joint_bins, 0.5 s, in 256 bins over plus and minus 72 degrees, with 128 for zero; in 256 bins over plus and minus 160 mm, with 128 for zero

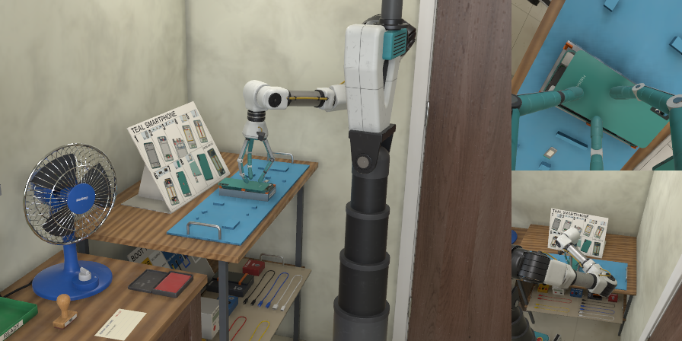R joints 32 45 -56 120 50 -95 49, 462 -193 67, 5 3 -100, 98 19 5, 37, tips 0 -25 200, 22 12 200, -21 12 200. Torso joints 498. Base. Camera -507 1681 809, 43 -84 -32, -89 -46 1

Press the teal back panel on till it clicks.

132 123 127 119 130 126 125 61 128 128 128 128 128 128 128 128 128 128 128 128 128
